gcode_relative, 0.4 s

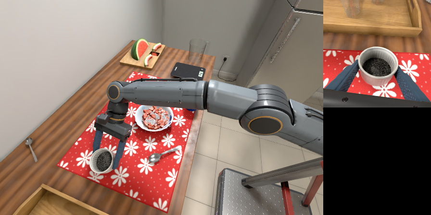R 917 174 58, 7 61 -79, 99 -12 0, 87. Camera 650 326 636, 20 -63 -75, -94 -33 3

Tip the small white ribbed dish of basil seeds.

G91 G1 X-37.5 Y-50.6 Z9.3 A-14.5 B1.5 C16.2 S77.6
